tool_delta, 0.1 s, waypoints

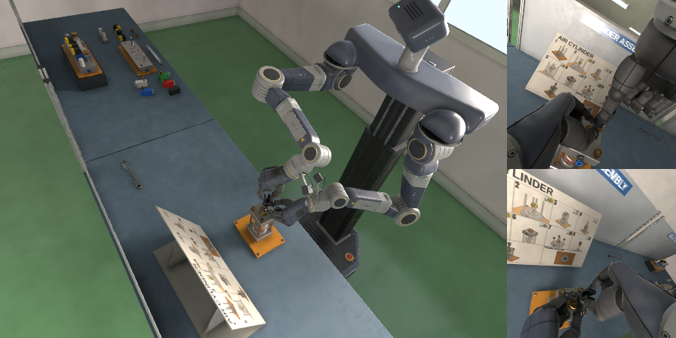R 146 884 635, 0 100 0, -100 0 1, 3, tips 13 34 124, 16 60 125, 7 45 62, -10 43 56, -22 42 51. L 153 935 633, -80 42 42, 46 -1 89, 1, tips 14 -36 123, 16 -59 126, 7 -45 62, -10 -42 56, -22 -42 51. Base. Camera 1122, 9 76 65, 99 -11 0

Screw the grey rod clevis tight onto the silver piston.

R500500496500500500497t499500500i500499500m500500500r500499500l501499501 L499499501500500500499t500501500i500501500m500500500r501500501l501501501 B500500500
